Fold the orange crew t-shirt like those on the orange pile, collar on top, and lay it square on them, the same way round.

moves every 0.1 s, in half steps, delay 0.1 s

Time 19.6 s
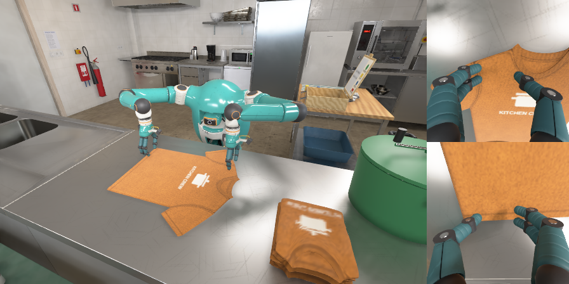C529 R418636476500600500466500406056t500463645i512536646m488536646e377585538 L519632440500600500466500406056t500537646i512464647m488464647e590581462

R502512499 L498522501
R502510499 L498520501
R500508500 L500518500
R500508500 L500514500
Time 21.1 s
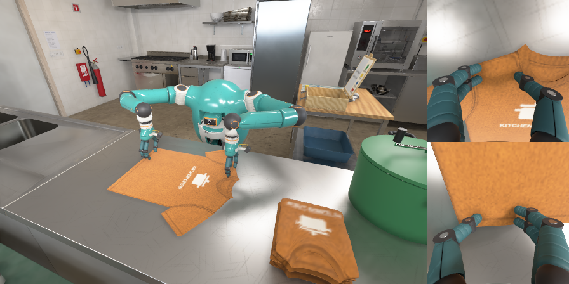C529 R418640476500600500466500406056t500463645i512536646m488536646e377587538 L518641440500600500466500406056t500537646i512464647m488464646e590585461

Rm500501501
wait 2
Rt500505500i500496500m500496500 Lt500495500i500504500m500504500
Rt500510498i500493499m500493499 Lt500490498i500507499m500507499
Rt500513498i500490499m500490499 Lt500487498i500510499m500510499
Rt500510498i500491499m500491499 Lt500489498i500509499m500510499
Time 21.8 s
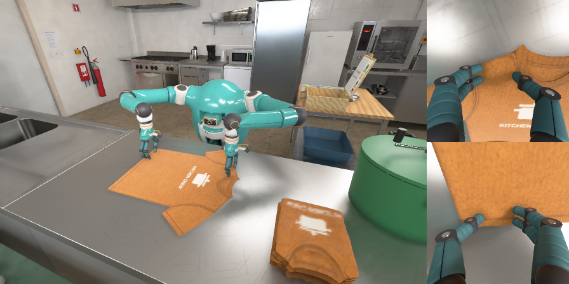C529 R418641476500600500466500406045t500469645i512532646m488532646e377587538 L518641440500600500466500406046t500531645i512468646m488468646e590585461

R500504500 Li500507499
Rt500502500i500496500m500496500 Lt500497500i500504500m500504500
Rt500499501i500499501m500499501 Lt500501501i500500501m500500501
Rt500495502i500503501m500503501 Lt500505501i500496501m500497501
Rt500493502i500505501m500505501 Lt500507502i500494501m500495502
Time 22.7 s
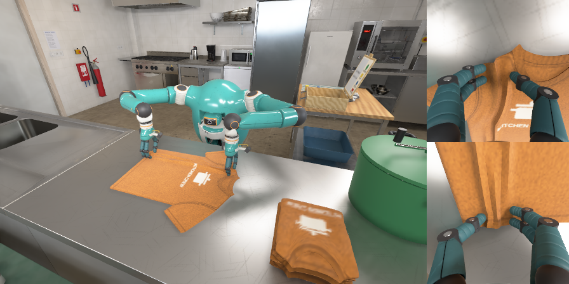C529 R418641476500600500467500406042t500469645i512529646m488528646e377587538 L518641440500600500466500406041t500530645i512471646m488472646e590585461

Rt500499500i500502501m500502501 Lt500501500i500499500m500498501
Rt500505499i500496500m500497500 Lt500494499i500504499m500504500
Rt500511497i500492498m500492498 Lt500488497i500509498m500509498
Rt500515496i500489497m500489497 Lt500483495i500513497m500513497
Rt500514496i500489497m500489497 Lt500485496i500512498m500512498
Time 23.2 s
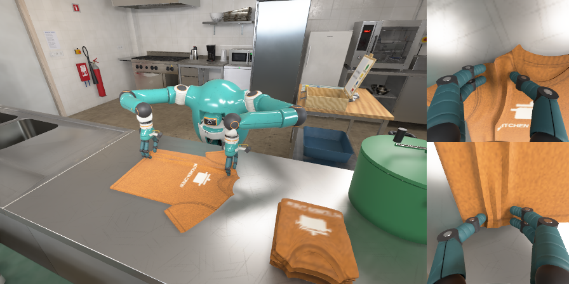C529 R418641476500600500467500406038t500472645i512527646m488527646e377587538 L518641440500600500466500406037t500527644i512473646m488473646e590585461

Rt500509498i500492499m500492499 Lt500492498
Rt500503500 Lt500498501i500504500
Rt500500501i500498501m500499501 Lt500502502i500501501m500501501
Rt500498502i500500501m500500502 Lt500503502i500499501m500499501
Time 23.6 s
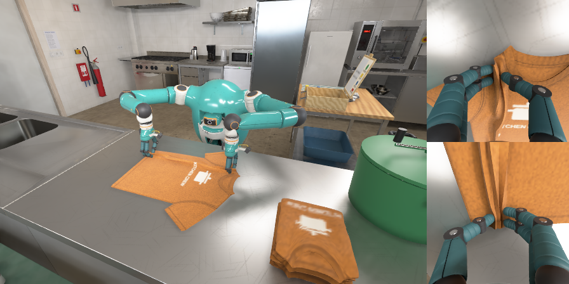C529 R418641476500600500467500406014t500485642i512516644m488516644e377587538 L518641440500600500466500406013t500514642i512485644m488485644e590585461

Rt500497502i500502501m500502502 Lt500504502i500498502m500498502
Rt500494503i500504502m500505502 Lt500505503i500496502m500496502
Rt500499501i500501501m500502501 Lt500506503i500496502m500495503
Rt500504499i500497500m500498500 Lt500504502m500496502
Rt500510497i500493498m500494498 L500504500500500500500t500498500i500502500m500501500
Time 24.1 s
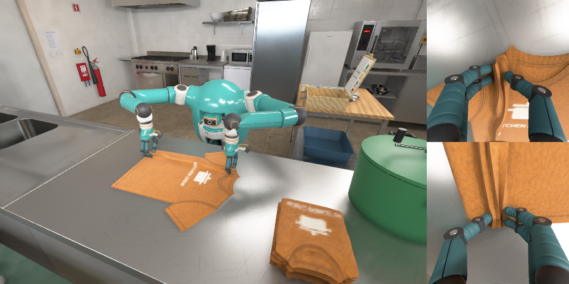C529 R418641476500600500467500406019t500481644i512518645m488518645e377587538 L518641440500600500466500406020t500519645i512481646m488482646e590585461

Rt500511496i500491498m500491498 Lt500492497i500507498m500506498
Lt500490497i500508498m500507498
Rt500505499i500495499 Lt500491497i500508498m500507498
Lt500492497i500507498m500507498
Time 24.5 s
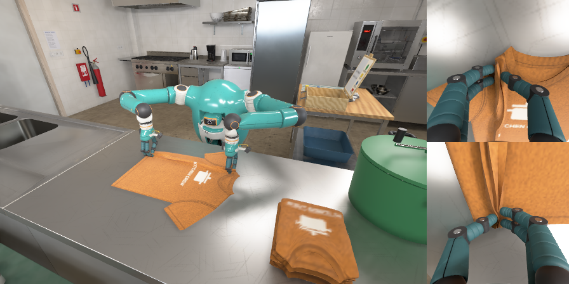C529 R418641476500600500467500406003t500490641i512511644m488511644e377587538 L518641440500600500466500406008t500512643i512487645m488487644e590585461

Rt500504499i500496499m500496499 Lt500492497i500507498m500507498
Rt500505498i500495499
Rt500507497i500493498m500494498 Lt500492497i500507498m500507498
Rt500512495i500490497m500491497 Lt500489495i500510496m500510497
Rt500513494i500489496m500489496 Lt500487494i500511496m500512496
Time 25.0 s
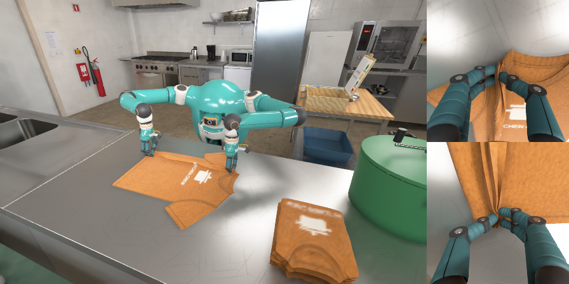C529 R418641476500600500467500406001t500491642i512509644m488510644e377587538 L518641440500600500466500406002t500509642i512491644m488490644e590585461

Rt500515493i500488495m500488496 Lt500485493i500512495m500513495
Ri500488495m500488495 Li500513495
Rt500515493i500488495m500488495 Lt500484492m500513494
Rt500515492m500487495
Ri500487495 Li500514494m500514494
Rt500516492
Ri500487494
Ri500487494m500486494 Lt500483492
hold
Ri500486494
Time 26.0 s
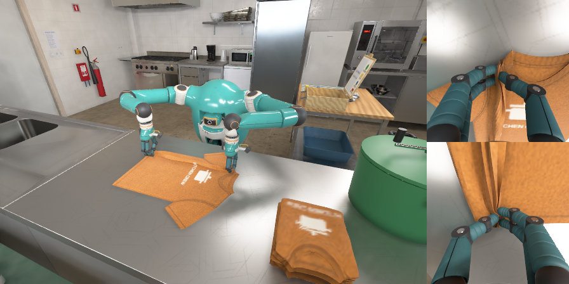C529 R418641476500600500467500406000t500493643i512507645m488508645e377587538 L518641440500600500466500406001t500508643i512491645m488490645e590585461

Lt500483491
Rt500517491 Lm500515494
R500502500
R499496498 L500496500i500515493
R499490498498500501500 L499488498498500501500
R499480498m500485493 L499478496
R499470498496500501500 L499470498498500501500
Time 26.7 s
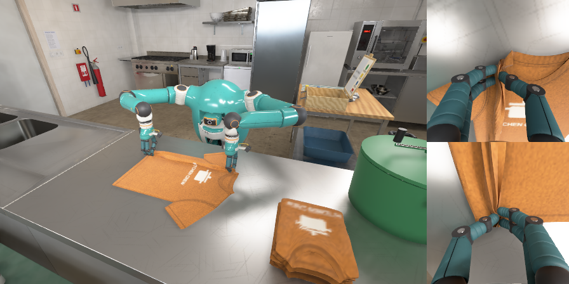C529 R418639476500600499467499406000t500494643i512507645m488509645e377587538 L518639440500600499466499406001t500509643i512491645m488491645e590585461

R499466498 L499466498496500501500
R499464498498500501500 L499464496496500501500
R499464496496500501500 L499462496496500501500e501476504
R499464496 L499464498
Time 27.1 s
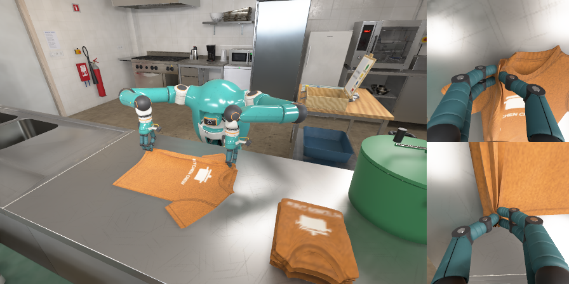C529 R418631475499600497467497406000t500494643i512507645m488508645e377584538 L518632439499600497466497406001t500509643i512491645m488491645e590582462

R499464498498500501500 L499464498498500501500
R499464496496500501500 L499462496496500501500
R499464496 L499464496496500501500
R497464497497502503500 L499464496
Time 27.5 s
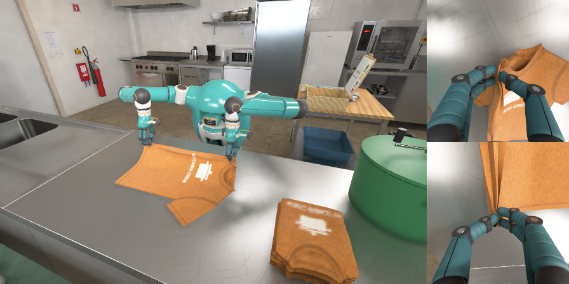C529 R418623475498600494467494406000t500494643i512507645m488508645e377581538 L518623439498600494466494406001t500509643i512491645m488491645e590578462

R499466496 L499466498498500501500
R499470498498500501500 L499468498496500501500
R499476498i500486493 L499476498
R499482498498500501500 L499484498
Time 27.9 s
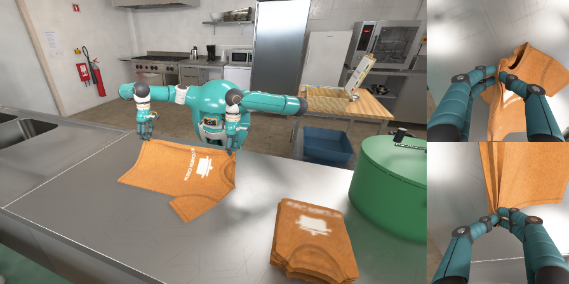C529 R417616474497600493466492406000t500494643i512507645m488508645e378578537 L517616438497600492466492406001t500509643i512491645m488491645e589575463

L500492500
hold
L500500500
hold
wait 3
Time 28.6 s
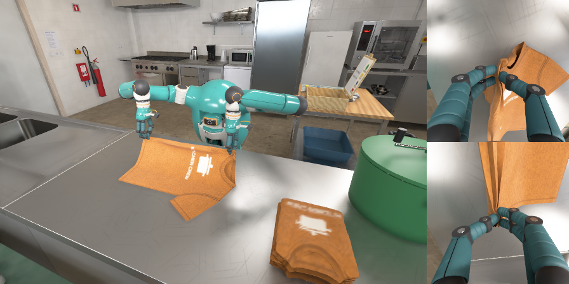C529 R417615474497600492466491406000t500494643i512507645m488508645e378577537 L517615438497600492466492406001t500509643i512491645m488491645e589574463

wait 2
R500492500498500501500 L500492500498500501500
R500482500 L499484498
R500474500498500501500 L501474497496500501500
R499468498496500501500 L500468500
R499462498496500501500e503478503 L500462500496500501500
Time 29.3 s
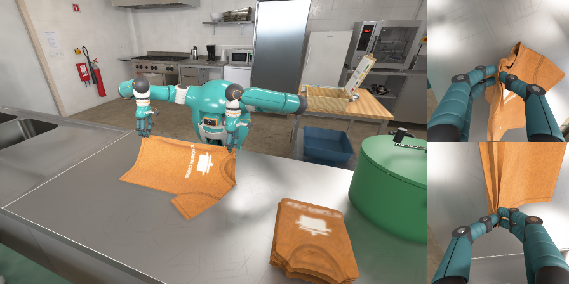C529 R417611474497600491466490406000t500494643i512507645m488508645e379576537 L517611438496599491466490406001t500509643i512491645m488491645e589573463

R500456500496500501500e503474503 L500456500494500502500
R501450502494500502500e505468507 L503450501494500502500e499492503
R501446504494500502500e506462511 L501446504494500502500e496474508
R501442504492500503500e508464510 L501444504494500500500e498460511
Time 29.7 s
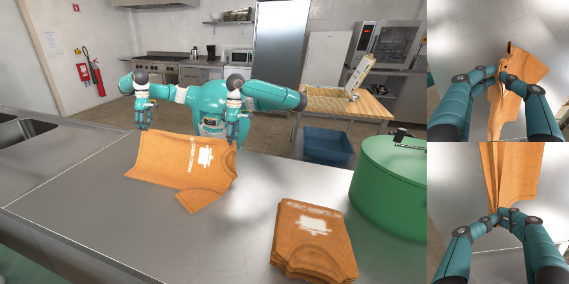C529 R417602474495599487466487407000t500494643i512507645m488508645e380570538 L517602438495599487467486407001t500509643i512491645m488491645e588570464

R503442508492500503500e508464512 L503440508492500501500e501458515
R503440509492500503500e508460516 L503442509492500503500e503464516
R502444512492500503500e507464514 L504444511492500503500e502466516
R505446513492500503500e507468514 L505446513494500502500e504464518
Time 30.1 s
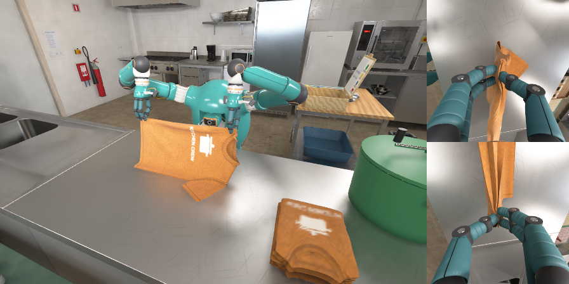C529 R418589475494598482467481408000t500494643i512507645m488508645e381561541 L518589439494598482467481408001t500509643i512491645m488491645e588561467

R505448515492500503500e508466516 L505448515492500503500e507468519
R506452517494500502500e508470516 L507452519492500503500e509470520
R507454519494500502500e507472519 L507454521492500503500e507472519
R507454521492500503500e506468523 L507454521492500503500e507474519
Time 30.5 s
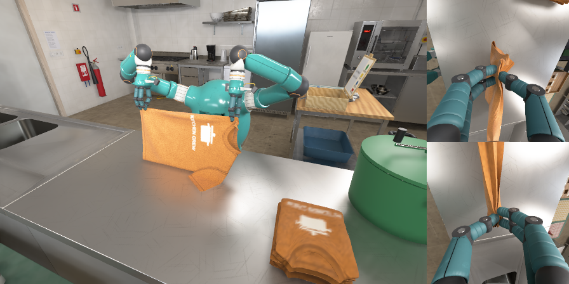C529 R419578478492597477467475409000t500494643i512507645m488508645e383555544 L519578442492597476467475409001t500509643i512492645m488491645e589554471

R508458523492500503500e506474521 L508458523494500502500e508480516
R509462524492500503500 L509460524492500503500e509478518
R508464527492500503500 L509462524492500503500e513476523
R508464529492500503500 L510466528492500503500e512480521
